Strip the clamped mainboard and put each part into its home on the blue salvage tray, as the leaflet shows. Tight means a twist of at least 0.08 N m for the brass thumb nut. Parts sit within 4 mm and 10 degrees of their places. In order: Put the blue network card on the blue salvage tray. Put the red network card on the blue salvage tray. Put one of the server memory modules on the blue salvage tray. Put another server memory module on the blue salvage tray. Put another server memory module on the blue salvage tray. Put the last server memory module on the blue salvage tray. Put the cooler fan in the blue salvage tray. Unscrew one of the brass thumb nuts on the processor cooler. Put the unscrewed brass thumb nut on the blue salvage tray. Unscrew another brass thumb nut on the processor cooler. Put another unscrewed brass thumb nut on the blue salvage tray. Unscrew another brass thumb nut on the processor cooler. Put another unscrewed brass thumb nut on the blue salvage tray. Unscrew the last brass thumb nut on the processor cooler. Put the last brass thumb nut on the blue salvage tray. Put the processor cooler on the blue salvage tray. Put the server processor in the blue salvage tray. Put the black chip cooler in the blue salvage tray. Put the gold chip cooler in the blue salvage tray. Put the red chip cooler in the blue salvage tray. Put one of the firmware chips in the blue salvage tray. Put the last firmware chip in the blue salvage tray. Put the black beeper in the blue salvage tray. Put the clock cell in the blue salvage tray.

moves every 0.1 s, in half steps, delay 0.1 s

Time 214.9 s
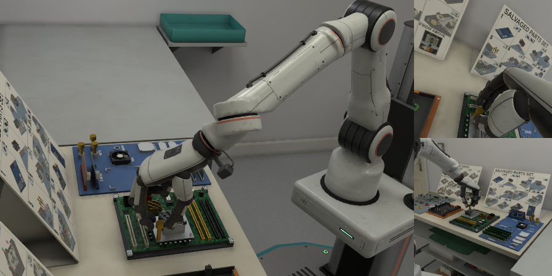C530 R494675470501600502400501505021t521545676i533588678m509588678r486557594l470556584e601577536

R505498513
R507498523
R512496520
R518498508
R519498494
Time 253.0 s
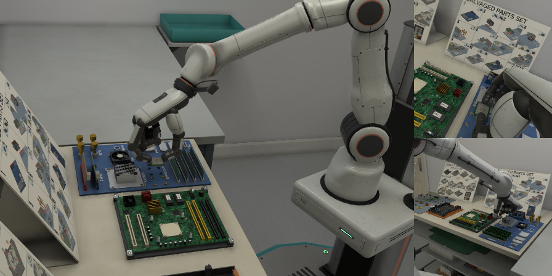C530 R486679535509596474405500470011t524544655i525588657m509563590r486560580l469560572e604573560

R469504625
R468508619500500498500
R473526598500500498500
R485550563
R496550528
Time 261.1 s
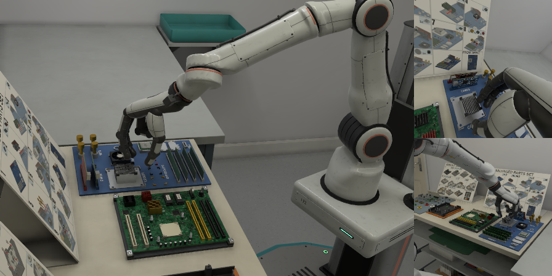C530 R475676533494599488415501553038t521535677i533595678m509595678r486557594l470555584e603574552

R497498447505534495500r500500499l501500499
R497500447505534495500r501500500l501500500
R499500447505532493500t500501500i500499500
R499500449505532493500t500502500i501500500r500500501l500500501
R498500449505534493500
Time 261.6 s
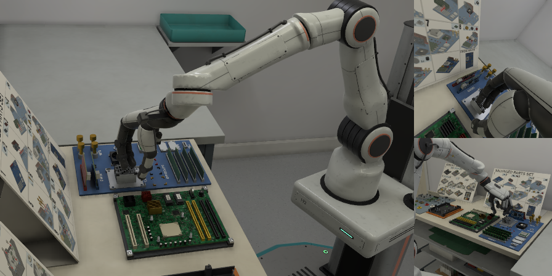C530 R474676519494600495436500577037t522536677i533595678m509594678r486557593l470555584e592579542

R499502449505534493500
R499502447503532493500
R498504449502530491500i499500500
R498518464501524494500
R501528475499516494500
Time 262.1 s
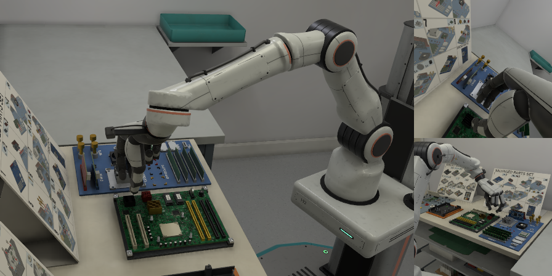C530 R474676505499600501463499593035t522538677i534595678m509594678r486557594l470555585e578591528

R502520489499508496500
hold
hold
hold
hold
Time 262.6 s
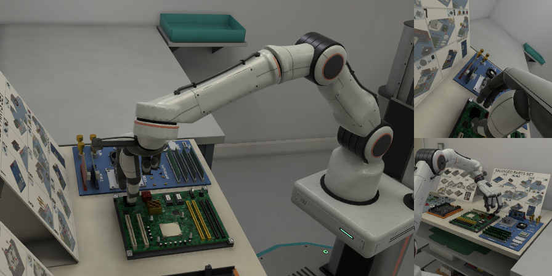C530 R474680502501600501471500596035t522538677i533595678m509594678r486557594l470555585e574596525

hold
R501498504
hold
R501498504
hold
hold
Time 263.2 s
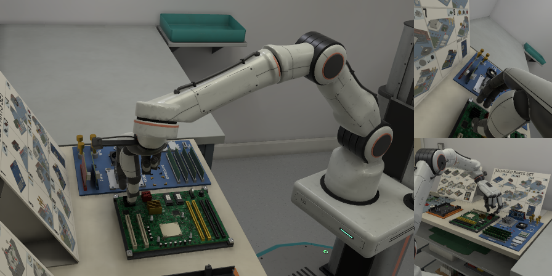C530 R474680502501600501470500595035t522538677i533595678m509594678r486557594l470555585e574595525

R500510500
R502522500
R502524502
R502516502
R500508502
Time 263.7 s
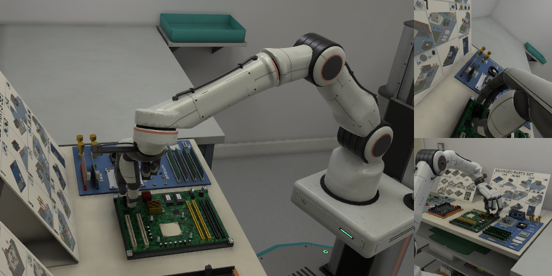C530 R474684502501600501470500595035t522538677i533595678m509594678r486557594l470555585e574596525

hold
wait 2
Rt500505500i500495500m500495500
R502498500
Rt500505500i500495500m500495500
Rt500504500i500495500m500495500
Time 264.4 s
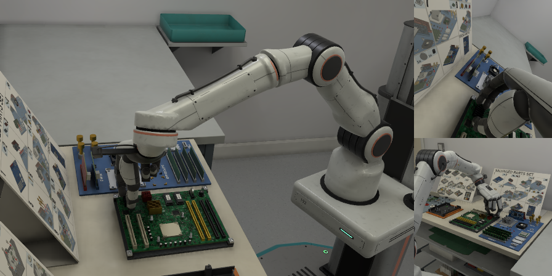C530 R474685502501600501470500595028t522542677i533591678m509591678r486557594l470555585e573596525

Rt499504500i500495500m500495500
Rt499499500i500498500m500499500
Rt501513496i499494498m500494497r500500498l500500498
Rt503527490i498488495m499488494r500500496l501500496
Rt504537486i497483494m499483492r500500496
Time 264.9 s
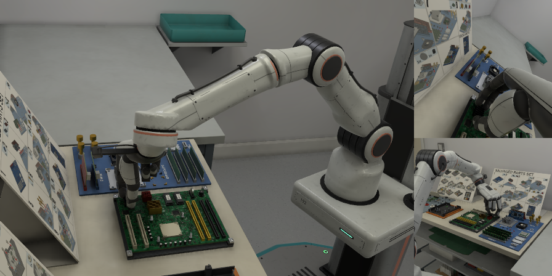C530 R474685502501600501470500596022t522544676i533587678m509587678r486557593l470556584e573596525

Rr500500496l501501496
Ri498482494r500500496l501501496
Rr500500496
Rr500501496l500501497
Rr500501496l500501497
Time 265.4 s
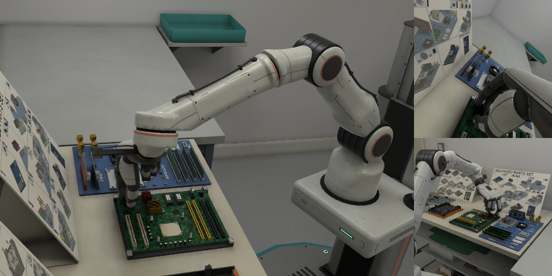C530 R474685502501600501470500595020t522546676i534587678m509587678r486557586l470557578e573596524

hold
Rr499501496l500501497
hold
hold
R500492502r500502498l500501499
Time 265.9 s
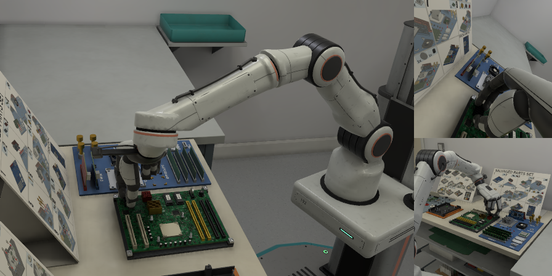C530 R474685502501600501470500596020t522546676i534587678m509587678r486558581l469558573e573596524

R500484502
R500474502
R500462502m499483492r499502499
R502474502
hold
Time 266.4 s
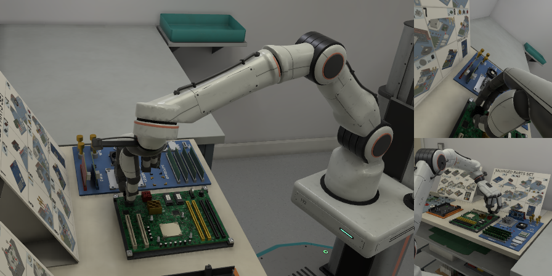C530 R474680502501600500470500596020t522546676i534587678m509587678r486560579l469559573e574595525

hold
hold
hold
R507482523t503529490i497486495m498486494
R514470548t503524492i497488496m499489495
R525474579t502520494i498490497m499490496
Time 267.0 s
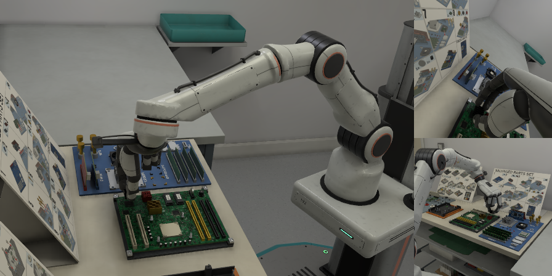C530 R474679504501600501470500595020t522546676i534587678m509587678r485561579l469559573e575594526

R531490598t502518495i498491497m500491497
R533498610t502516495m499492497
R533500608t502515495i499492497m499493497
R532508602t502514496i499493498
R527518588502502500500m500494498
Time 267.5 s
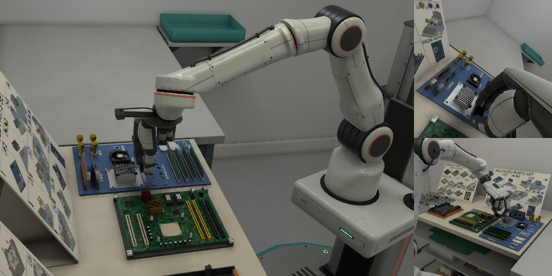C530 R482676529501600500470500595021t522545676i533587678m509587678r485561579l469559573e587582540

R519536561t501513497
R511548532i499493498
R504534511
R502512502
R502498500t501512497
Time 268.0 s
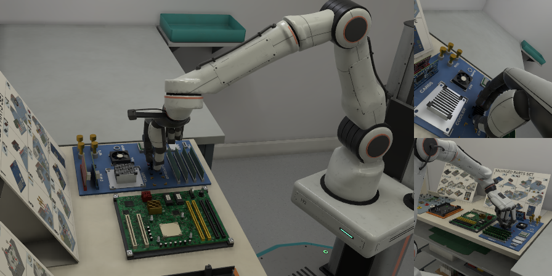C530 R486685543501600500471500596021t522545676i533587678m509587678r485561579l469559573e589579545

hold
R502500500
R502504500500498500500m500495498
R502510500500496500500
R502512500500496500500
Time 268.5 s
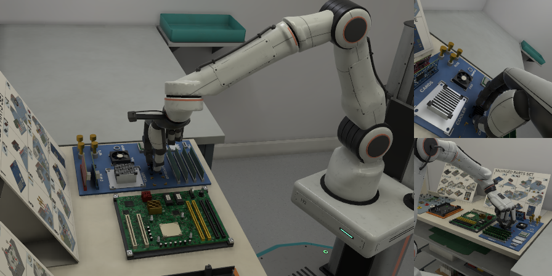C530 R486685543501600501470500595021t522545676i533587678m509587678r485561579l469559573e589579544

R502510502
R502504502
hold
hold
hold
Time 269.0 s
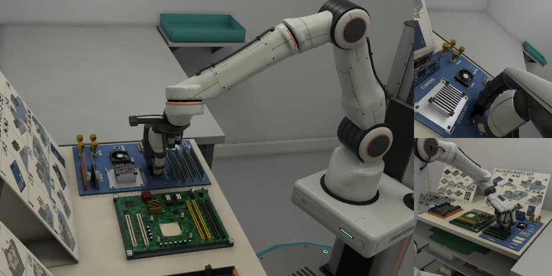C530 R486687543501600501468500595021t522545676i533587678m509587678r485561579l469559573e589580544

hold
hold
Rt500510497i500495498m499496498
Rt500504499i500498499m500498499
Rt500499500i500501500m500501500
Rt500499500
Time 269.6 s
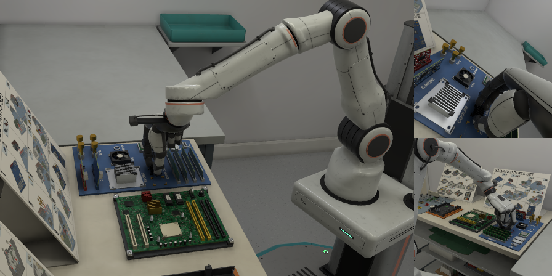C530 R486687543501600501468500595022t522544676i534587678m509587678r485561579l469559573e589580544

Rt500498500i500502500m500502500
Rt500498500i500503500m500502500
Rt500497500m500503500
Rt500499500i500502500m500503500r500499502l500499502
Ri500501500r501495505l500500504
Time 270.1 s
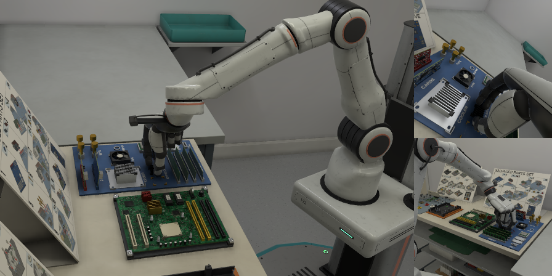C530 R486687543501600501468500595029t522541677i534591678m509590678r485561579l469559573e589580544

Ri500501500r500497508l500499505
Rr500499507l500499504
Rr500501505
Rl501500502
Rl501500502
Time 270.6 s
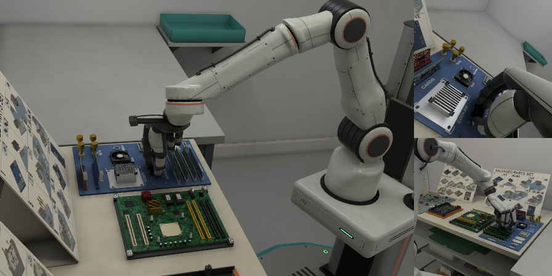C530 R486687543501600501468500595030t522541677i534592678m509592678r486558588l468558578e589580544

R502494502
R502474502l501499501
R500458500r500500502l500499501
R500466500r500500503l500499502
hold
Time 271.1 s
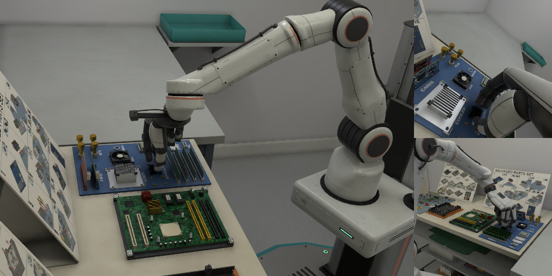C530 R486683543501600501469500595030t522541677i534592678m509592678r486558590l469557581e591579545

Rr500499502l501500502
Rr500499502l501500502
hold
R503492495500494500500t500496500i500504500m500504500l500499501
R504474481500480502500
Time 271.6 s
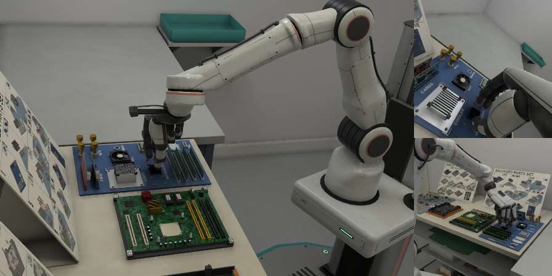C530 R486681543501600501468500595030t522541677i534592678m509592678r486557594l470557584e591579545

R504464462500464502500
R507474445500448502500
R507492437500438500500t500499500l501500501
R508498433500432502500
R508498433500432502500
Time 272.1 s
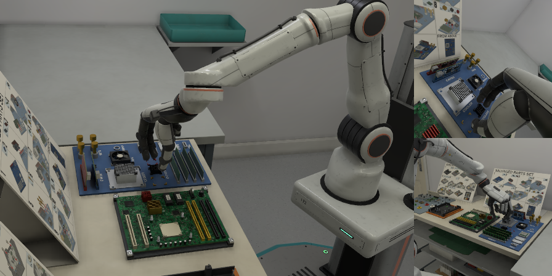C530 R487676532501600502436499577038t522537677i534596678m509596678r486557594l469556584e600575547

R508498431498434502500
R506498433498434502500
R508498433498434502500
R509498435496434503500
R506498440496438503500
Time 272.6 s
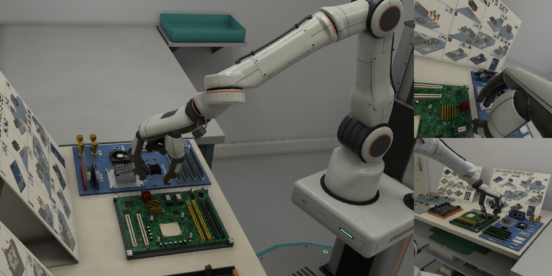C530 R488677513499600504403498524039t522536677i534596678m509596678r486557594l470556585e608572549

R505502444496442503500
R505514448496448501500
R504524460496458501500
R501518477496476501500
hold
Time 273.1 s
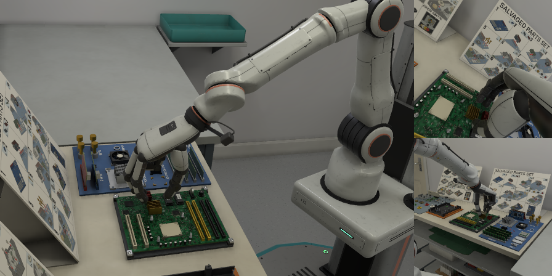C530 R489680498497600502404497473039t522536677i534596678m509596678r486557594l470556585e607573550

R500500502496500501500
hold
hold
R502510500
R502520500
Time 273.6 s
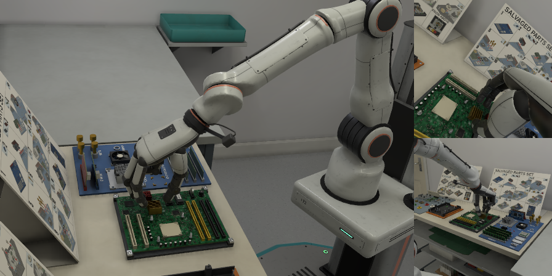C530 R489680497496600500405496470039t522536677i534596678m509596678r486557594l470556585e607573550

R502522500
R500514500
R500506502
hold
hold
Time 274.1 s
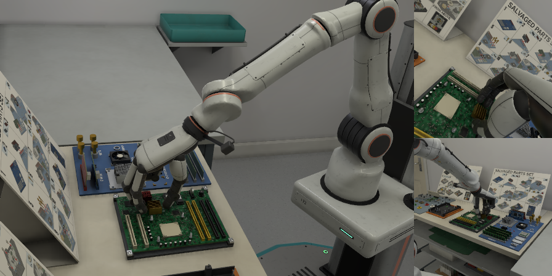C530 R489685497496600500405497470039t522536677i534596678m509596678r486557594l470556585e605573549

R502498500
hold
Rt500503500i500498500m500497500
Rt500505500i500495500m500495500
Rm500495500
Rt500504500i500495500m500495500
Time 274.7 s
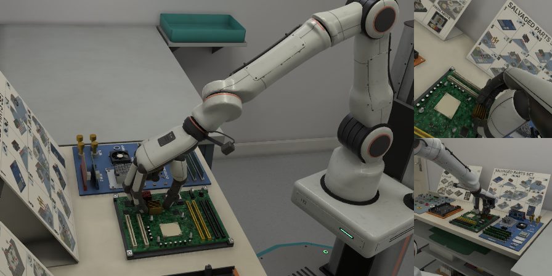C530 R489685497496600500405496470034t522539677i534594678m509594678r486557594l470556585e605573549

Rt500504500i500495500m500495500
Rt500504500i500495500m500499500
Rt501512497i499495498m499494497r500501498l500500498
Rt502525492i498489496m499488495r500500496l500500496
Rt503536486i497483494m499483492r500500496l501500496
